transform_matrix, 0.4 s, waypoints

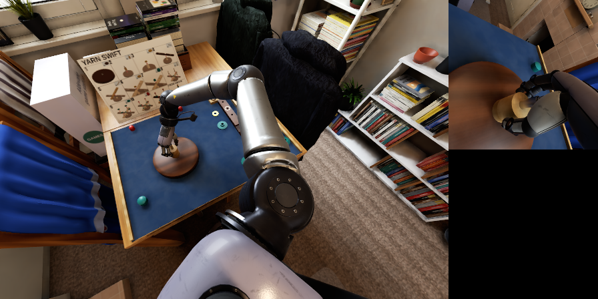R 474 -196 85, 0 0 -100, -30 95 0, 39, tips 13 13 104, 21 64 105, 5 65 106, -9 36 47. Base. Head -52 59. Camera 92 -56 666, 32 -40 -86, -78 -62 0
matrix: -0.953 -0.304 0.005 0.474 -0.304 0.953 0.002 -0.196 -0.005 0.000 -1.000 0.085; gripper: 0.039; thumb: 0.013 0.013 0.104; index: 0.021 0.064 0.105; middle: 0.005 0.065 0.106; ring: -0.009 0.036 0.047
base: 0.000 0.000 0.000
head: -0.902 1.033

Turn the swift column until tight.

matrix: -0.311 -0.950 0.002 0.475 -0.950 0.311 0.002 -0.194 -0.002 -0.001 -1.000 0.085; gripper: 0.044; thumb: 0.013 0.011 0.104; index: 0.020 0.067 0.105; middle: 0.005 0.068 0.106; ring: -0.009 0.034 0.054
head: -0.902 1.031
